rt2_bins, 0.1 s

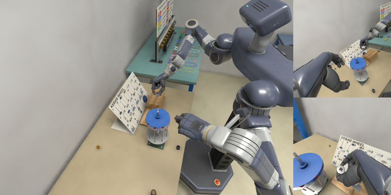R 453 -102 1045, 4 50 -87, 100 -8 0, 11, tips 15 28 124, 16 65 125, 7 44 63, -10 43 56, -22 42 51. L 333 291 1237, 0 -42 -91, -79 55 -25, 50, tips 14 -14 124, 24 -79 126, 6 -80 125, -10 -40 66, -21 -39 60. Base. Camera 460 648 1753, 6 -71 -71, -100 -5 -4

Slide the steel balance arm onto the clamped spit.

0 129 147 137 129 128 134 255 128 128 128 128 128 128 128 128 128 128 128 128 128 128 128 128 128 128 128 128 128 122 128 128 128 128 128 128 128 128 128 128 128 128 128 128 128 128 128 128
